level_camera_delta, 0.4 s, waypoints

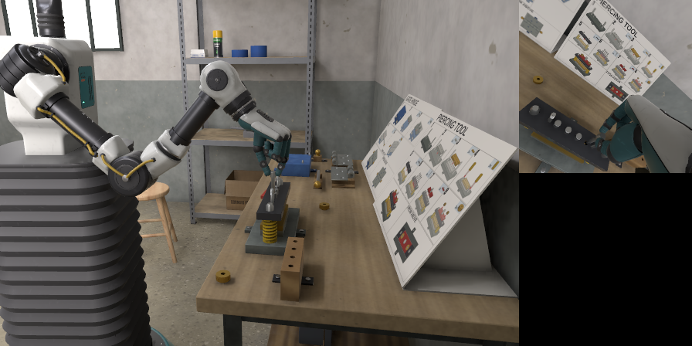R 29 245 848, 2 100 0, 99 -2 -16, 1, tips 15 34 124, 16 56 126, 6 44 64, -10 41 58, -22 41 52. Base. Camera 411, 0 28 96, 100 1 0

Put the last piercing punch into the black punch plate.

R500506500500500500499t500508498i501492497m500500500r500500500l501499501 B500500500
